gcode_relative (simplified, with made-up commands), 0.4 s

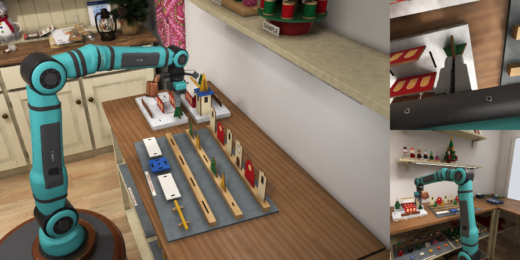R 695 19 95, -1 0 -100, -26 -96 0, 3. Base. Camera -140 -1181 893, 51 66 -54, 78 -62 -2

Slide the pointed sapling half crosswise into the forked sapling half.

G91 G1 X0.8 Y0.0 Z-3.7 A0.0 B0.0 C0.0 S0.0
